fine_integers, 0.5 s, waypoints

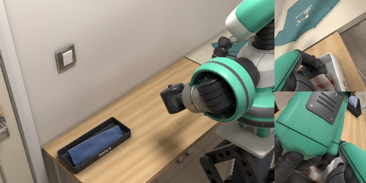R 387 -268 24, -1 0 -100, 2 100 0, 34, tips 15 22 125, 23 71 125, 6 71 125, -10 41 64, -21 39 58. L 299 -272 27, 0 -1 -100, -19 98 -1, 35, tips 15 -22 124, 24 -71 126, 6 -72 125, -10 -41 65, -22 -40 58. Base. Camera -503 1033 1227, 58 -53 -62, -69 -72 -3
38687,-26825,2388,-331,-31339,-18,3408,1498,2201,12477,2350,7112,12532,633,7106,12520,-1005,4098,6367,-2150,3920,5784,29941,-27181,2655,-2973,31243,-90,3467,1469,-2206,12425,2358,-7124,12574,595,-7223,12543,-1016,-4111,6515,-2178,-3976,5799,0,0,0

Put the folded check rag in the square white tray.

38704,-27673,4188,-330,-31337,-18,3375,1493,2142,12420,2321,7155,12571,624,7114,12573,-1002,4006,6538,-2071,3925,5909,29955,-27888,4655,-2969,31243,-85,3507,1481,-2295,12418,2353,-7115,12576,707,-7232,12548,-1014,-4103,6618,-2095,-3886,5960,-4,-28,0
